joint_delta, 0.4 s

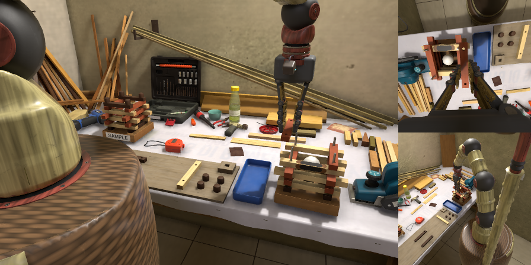R joints 53 25 29 86 -1 40 -32, 392 -485 212, 0 -1 -100, 36 93 -1, 19. Torso joints 414. Base. Camera -325 -288 503, 92 6 -40, 5 -100 -3

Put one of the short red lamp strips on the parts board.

R430436529577501462562481 B500500500
